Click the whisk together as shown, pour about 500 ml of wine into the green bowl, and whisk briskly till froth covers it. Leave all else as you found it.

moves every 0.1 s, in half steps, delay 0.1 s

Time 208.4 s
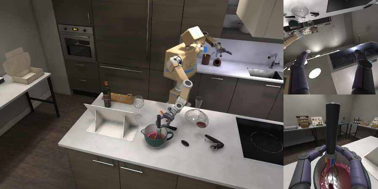C532 R535742535432516429428504570019t500483645i500518646e602715637 L721684752491507401597480490126t500575646i500426647e698670872

R491492531
hold
hold
hold
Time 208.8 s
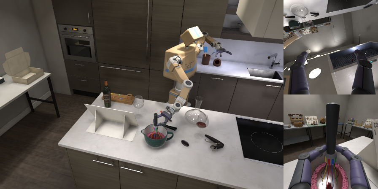C532 R532741540427517434433500574019t500483645i500518646e604715638 L722685752491507401598480490126t500575646i500426647e699670872

hold
R498496502
R496496499
hold
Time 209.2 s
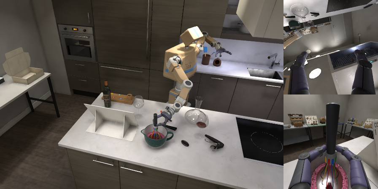C532 R532742540427517434433500574019t500483645i500518646e604715638 L721684752491507401597480490126t500575646i500426647e698670872

hold
hold
R519496533508510500500e537482509
R539496546513512499500e558474515
